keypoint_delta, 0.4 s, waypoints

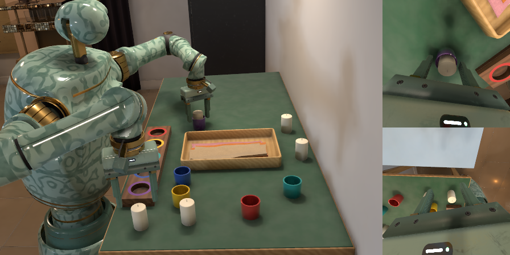R -157 500 701, -1 100 -1, -98 -1 -20, 64. L -23 618 1358, -1 100 -1, -90 -1 -43, 64. Base. Camera 1467, -3 44 90, 100 8 0

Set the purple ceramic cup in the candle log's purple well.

L501512499500499500500499500 B500500500
